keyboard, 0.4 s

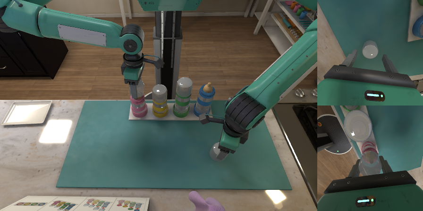R -97 514 463, -4 99 -10, -15 -10 -98, 56. L 211 578 256, 0 100 0, 40 0 92, 78. Base. Camera 668, -2 80 60, 100 2 0

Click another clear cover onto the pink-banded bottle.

R> d1 f16 w1 k2 e3 x6
